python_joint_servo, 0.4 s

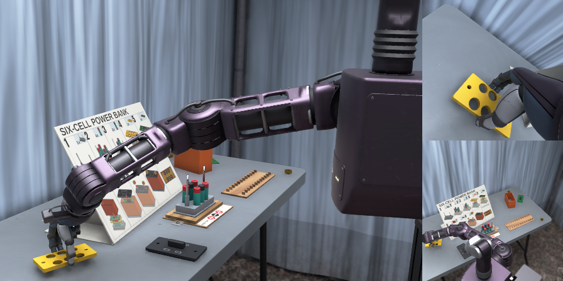R joints 80 6 -110 49 57 -70 101, 651 -80 28, 0 0 -100, 73 -68 0, 53, tips 13 5 105, 20 70 106, 5 70 105, -8 34 49, -18 33 44. Torso joints 636. Base. Camera 247 811 505, 11 -97 -23, -99 -12 3
arm.servo_j([1.399, 0.107, -1.925, 0.852, 0.994, -1.220, 1.758])
arm.gripper.move(0.053)
arm.move_thumb(0.013, 0.005, 0.105)
arm.move_index(0.020, 0.070, 0.106)
arm.move_middle(0.005, 0.070, 0.105)
arm.move_ring(-0.008, 0.034, 0.049)
arm.move_little(-0.018, 0.033, 0.044)
torso.move(0.636)
base.move(0.000, 0.000, 0.000)

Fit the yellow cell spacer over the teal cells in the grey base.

arm.servo_j([1.577, 0.239, -1.952, 1.131, 1.072, -1.312, 1.790])
arm.gripper.move(0.038)
arm.move_thumb(0.014, 0.020, 0.104)
arm.move_index(0.019, 0.062, 0.105)
arm.move_middle(0.005, 0.062, 0.104)
arm.move_ring(-0.008, 0.034, 0.048)
arm.move_little(-0.018, 0.034, 0.043)
